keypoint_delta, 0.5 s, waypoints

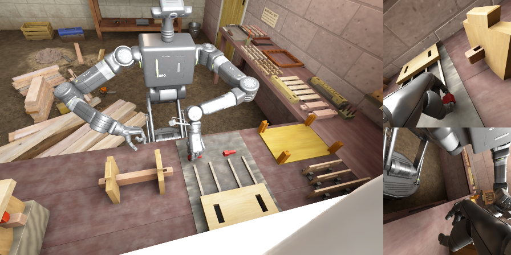R -197 740 546, 36 88 -31, 66 0 75, 23, tips 15 20 124, 15 73 126, 6 43 74, -10 40 66, -21 39 59. L 56 752 497, -8 100 -3, -32 0 95, 8, tips 15 -30 124, 16 -62 126, 7 -44 65, -10 -41 57, -21 -41 53. Base. Camera 792, 6 73 68, 100 -8 0

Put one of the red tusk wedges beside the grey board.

R500500500t500500500i500500500m500500500r500500500l499500500 L457475520508501502490501514t501487497i502512496m500499497r499499498l500500499 B500500500
